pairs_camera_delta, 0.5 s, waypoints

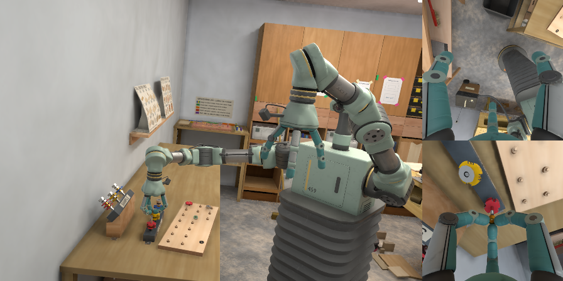R -241 296 1333, -10 97 22, 48 24 -85, 10, tips 0 -15 131, 11 6 131, -10 5 131. L 197 55 800, -10 97 22, -69 -23 69, 142, tips 0 82 147, 71 -41 147, -71 -41 147. Base. Camera 711, 10 -97 -22

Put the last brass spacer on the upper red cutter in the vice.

R: position x=-1 y=+14 z=+3 rotation rx=+0.0 ry=-0.2 rz=+0.2 grip=-10 thumb thumb_x=+0 thumb_y=+10 thumb_z=-7 index index_x=-11 index_y=-7 index_z=-9 middle middle_x=+11 middle_y=-6 middle_z=-10 | L: position x=+0 y=+0 z=+0 rotation rx=+0.0 ry=+0.0 rz=+0.1 | base forward=+0 left=+0 turn_left=+0.0
